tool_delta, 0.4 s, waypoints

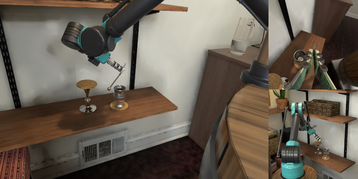R -44 304 807, 60 62 51, 62 3 -78, 4. Camera 549, 3 45 89, 100 -7 0

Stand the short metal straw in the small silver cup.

R545448542510524477496
